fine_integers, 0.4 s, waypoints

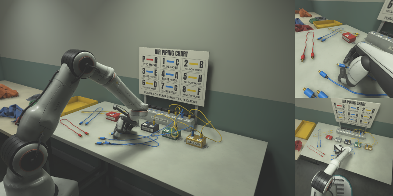R 623 -85 -2, -13 48 -87, 96 28 1, 9, tips 25 45 154, 25 88 156, 9 61 105, -14 57 94, -30 55 85. Base. Camera -461 -540 596, 93 22 -30, 24 -97 1
62299,-8481,-203,-16198,-21576,-4440,878,2516,4459,15392,2488,8819,15618,877,6116,10531,-1430,5710,9379,-3012,5528,8477,0,0,0

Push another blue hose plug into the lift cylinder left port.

62221,-8425,-501,-16182,-21555,-4443,44,2442,4991,15419,2619,8022,15647,861,6150,10581,-1438,5713,9376,-2969,5526,8480,11,3,-1
